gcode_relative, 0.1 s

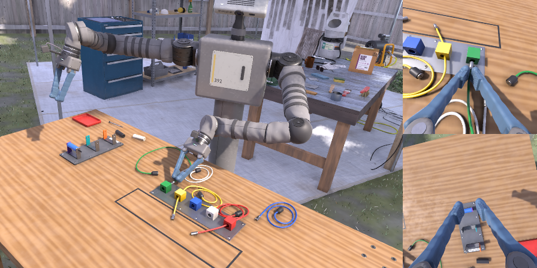R 506 -591 264, 38 -18 -91, -42 -91 0, 26. L 524 -86 33, 73 -30 -62, -38 -93 0, 3. Camera 1476 206 712, -88 -20 -44, -26 96 9

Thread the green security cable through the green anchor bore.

T2 G91 G1 X1.3 Y-0.9 Z0.2 A0.0 B0.0 C0.0 S0.0
